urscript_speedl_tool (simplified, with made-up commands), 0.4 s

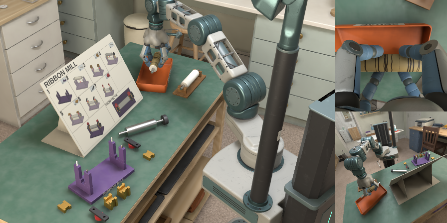R -31 987 1725, -1 100 1, -80 0 -60, 47, tips 0 -33 157, 33 0 157, 0 34 157, -34 0 157. Base. Camera 1090, 1 59 81, 100 -2 0

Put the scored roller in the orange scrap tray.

speedl(in_tool([-0.023, -0.027, 0.073, -0.01, -0.01, -0.05]), a=5)
rq_move(203)
set_thumb([0.000, 0.000, 0.000])
set_index([0.003, 0.000, 0.000])
set_middle([0.000, 0.000, 0.000])
set_ring([0.000, 0.000, 0.000])
set_base([0.000, 0.000, 0.000])
